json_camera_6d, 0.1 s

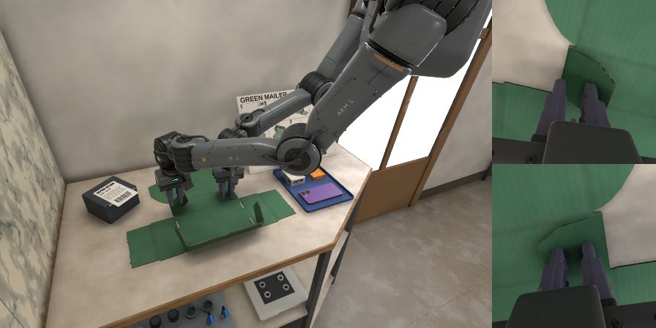R -68 98 980, -11 78 61, 92 -15 37, 19. L -225 114 899, -9 78 63, 87 -24 42, 20. Base. Camera 1449, 3 -83 -56
{"right": {"position": [-0.068, 0.098, 0.980], "rotation": [-0.381, -0.602, 0.702, 0.918, -0.153, 0.366], "gripper": 0.019}, "left": {"position": [-0.225, 0.114, 0.899], "rotation": [-0.478, -0.584, 0.656, 0.874, -0.241, 0.423], "gripper": 0.020}, "base": [0.000, 0.000, 0.000]}

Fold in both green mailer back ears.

{"right": {"position": [-0.067, 0.101, 0.982], "rotation": [-0.381, -0.604, 0.701, 0.918, -0.157, 0.363], "gripper": 0.020}, "left": {"position": [-0.216, 0.126, 0.912], "rotation": [-0.477, -0.583, 0.657, 0.875, -0.249, 0.415], "gripper": 0.020}, "base": [0.000, 0.000, 0.000]}
